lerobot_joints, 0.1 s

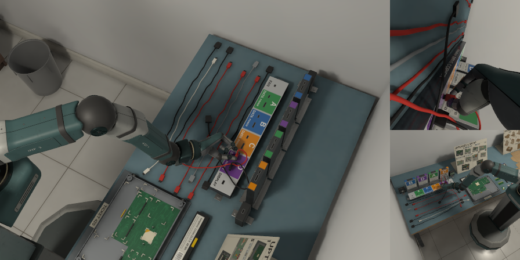R joints 52 78 85 -53 -68, 463 -560 54, -3 -87 -48, 99 -8 8, 0, tips 12 38 123, 16 59 125, 7 45 62. Torso joints 769. Base. Camera -92 -757 1431, 39 23 -89, 38 -92 -7
{"j1.pos": 52.2, "j2.pos": 77.9, "j3.pos": 84.9, "j4.pos": -53.2, "j5.pos": -67.6, "grip.pos": 0, "thumb_x.pos": 12.3, "thumb_y.pos": 37.8, "thumb_z.pos": 123.1, "index_x.pos": 15.6, "index_y.pos": 59.2, "index_z.pos": 125.4, "middle_x.pos": 6.5, "middle_y.pos": 44.9, "middle_z.pos": 62.3, "t1.pos": 768.5, "forward.pos": 0.0, "left.pos": 0.0, "turn_left.pos": 0.0}

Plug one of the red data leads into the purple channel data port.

{"j1.pos": 51.9, "j2.pos": 77.6, "j3.pos": 84.7, "j4.pos": -51.4, "j5.pos": -68.5, "grip.pos": 0, "thumb_x.pos": 28.6, "thumb_y.pos": 67.7, "thumb_z.pos": 108.7, "index_x.pos": 23.2, "index_y.pos": 26.1, "index_z.pos": 108.3, "middle_x.pos": 6.5, "middle_y.pos": 45.0, "middle_z.pos": 62.4, "t1.pos": 768.1, "forward.pos": -0.2, "left.pos": 0.0, "turn_left.pos": -0.1}
